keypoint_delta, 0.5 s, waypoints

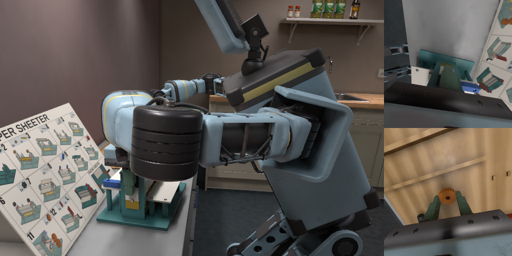R -165 415 1215, -3 100 -8, -99 -2 14, 38. L -152 358 640, 1 100 0, -99 1 16, 0. Base. Camera 471, 1 27 96, 100 -3 0

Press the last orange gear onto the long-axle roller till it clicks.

R541505443460452379488448375 L500500500496500500505500499 B500500500
